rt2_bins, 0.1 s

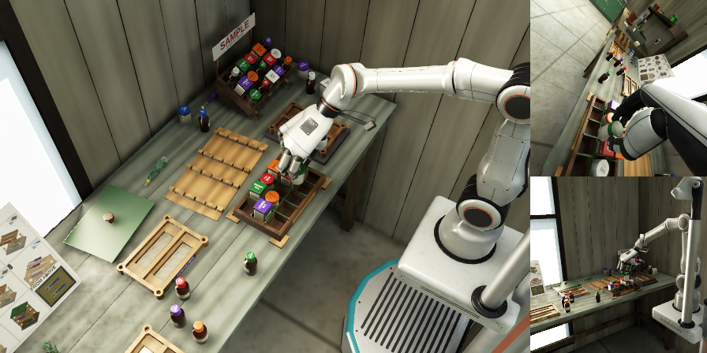R 539 126 165, 18 -6 -98, 27 96 -1, 32, tips 21 40 176, 33 93 178, 9 93 178, -14 60 80, -31 60 72. Base. Camera 104 950 1288, 35 -52 -78, -84 -55 -1

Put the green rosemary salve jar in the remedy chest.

0 127 147 128 128 129 137 223 128 128 128 128 128 128 128 128 128 128 128 128 128 128 128 128 128 128
